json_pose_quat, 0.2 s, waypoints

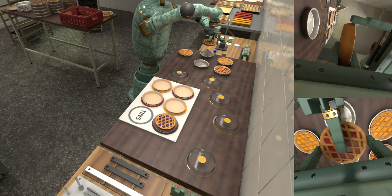R 517 25 151, 0 2 -100, 100 1 0, 110. L 514 27 139, 1 -100 -1, 0 -1 100, 18. Base. Camera 715 -1460 790, -34 67 -66, 89 45 0
{"right": {"position": [0.517, 0.025, 0.151], "rotation": [0.006, -0.702, -0.712, -0.008], "gripper": 0.110}, "left": {"position": [0.514, 0.027, 0.139], "rotation": [0.705, 0.709, 0.002, 0.005], "gripper": 0.018}, "base": [0.000, 0.000, 0.000]}

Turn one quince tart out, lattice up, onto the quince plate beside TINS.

{"right": {"rotation": [0.010, -0.702, -0.712, -0.010], "gripper": 0.104}, "left": {"rotation": [0.705, 0.710, 0.004, 0.003], "gripper": 0.024}, "base": [0.000, 0.001, 0.000]}
